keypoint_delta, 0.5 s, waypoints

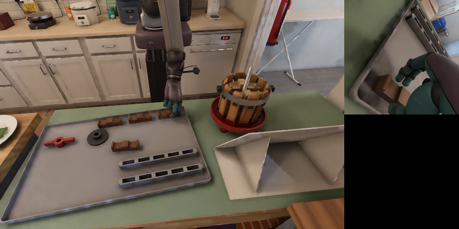R -11 519 576, -27 96 -5, 19 0 -98, 37, tips 15 21 124, 23 73 125, 7 73 125, -10 40 66, -22 39 59. Base. Camera 1415, -1 68 73, 100 2 0

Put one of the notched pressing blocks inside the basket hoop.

R500507501502500495500500504t500503500i500496500m500497500r500500499l500500500
